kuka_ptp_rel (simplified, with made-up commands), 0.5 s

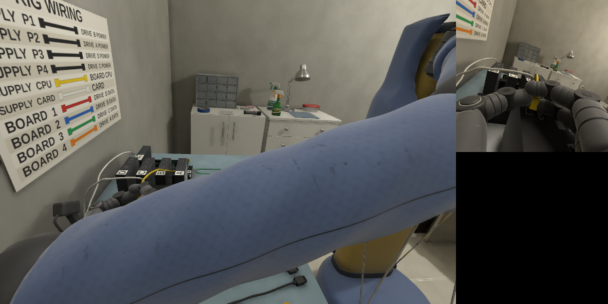R joints 80 42 119 48 37 101 44, 257 -1043 966, -99 15 0, 14 95 27, 0, tips 0 -10 157, 15 -1 158, -15 15 161. Torso joints 684. Base. Camera 622 -898 1231, -91 9 -41, 6 100 7

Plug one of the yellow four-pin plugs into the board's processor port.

PTP_REL {A1 0.55, A2 -0.36, A3 -0.94, A4 0.82, A5 0.39, A6 -0.41, A7 -0.11}
